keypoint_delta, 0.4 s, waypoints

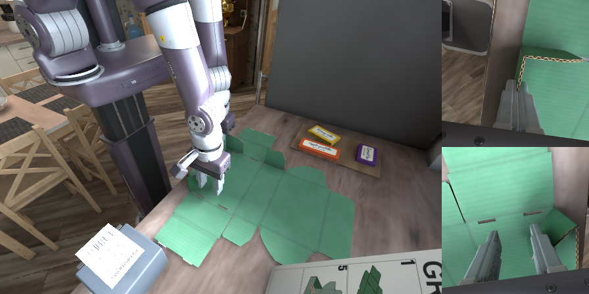R -35 439 342, -1 100 0, -86 0 51, 41. L -15 435 507, 1 100 1, 86 0 -51, 2. Base. Camera 497, -1 66 75, 100 2 0

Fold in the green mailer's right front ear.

R482500536 L500500500495501501503501497 B500500500
